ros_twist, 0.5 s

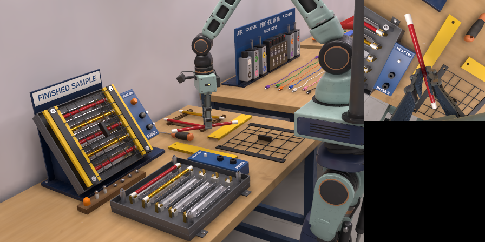R 431 151 139, 0 0 -100, 73 -68 0, 11. Base. Camera -433 1346 714, 59 -72 -36, -79 -61 -8

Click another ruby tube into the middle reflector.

twist: {linear: {x: -0.097, y: 0.220, z: -0.021}, angular: {x: 0.00, y: -0.01, z: 0.67}}
gripper: {position: 0.000}
cmd_vel: {linear: {x: 0.000, y: 0.000}, angular: {z: 0.000}}
